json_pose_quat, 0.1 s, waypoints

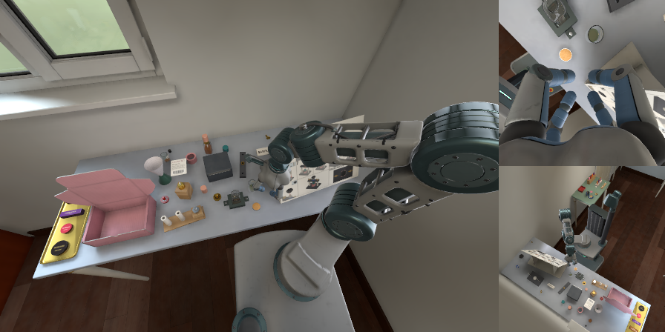R 339 47 956, 12 5 -99, 29 -96 -2, 36, tips 0 -28 157, 27 0 157, 0 27 157, -27 0 157. Base. Head -6 54. Camera 13 156 1555, 58 -6 -81, -10 -100 0
{"arm": {"position": [0.339, 0.047, 0.956], "rotation": [0.017, -0.987, -0.144, -0.063], "gripper": 0.036, "thumb": [0.000, -0.028, 0.157], "index": [0.027, 0.000, 0.157], "middle": [0.000, 0.027, 0.157], "ring": [-0.027, 0.000, 0.157]}, "base": [0.000, 0.000, 0.000], "head": [-0.098, 0.950]}

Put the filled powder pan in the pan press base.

{"arm": {"position": [0.326, 0.083, 0.911], "rotation": [0.003, -0.982, -0.186, -0.014], "gripper": 0.037, "thumb": [0.000, -0.027, 0.158], "index": [0.028, 0.000, 0.157], "middle": [0.000, 0.028, 0.157], "ring": [-0.028, 0.000, 0.157]}, "head": [-0.098, 0.946]}
